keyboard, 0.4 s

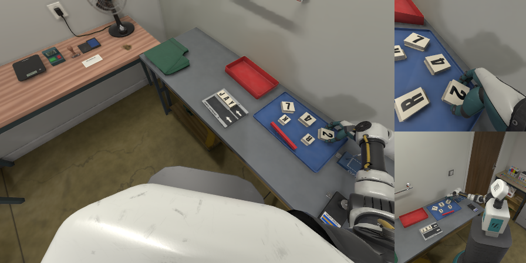R 637 662 309, -16 99 7, 39 -1 92, 54, tips 15 12 124, 24 81 126, 6 82 125, -10 40 64, -21 39 58. Base. Head 10 62. Camera 683, -1 89 45, 100 1 0

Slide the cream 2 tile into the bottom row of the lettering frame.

> a8 r31 w1 q1 x15 thumb -2 -18 6 index 0 8 2 middle 1 8 3 ring 0 0 -3 little 0 2 -2
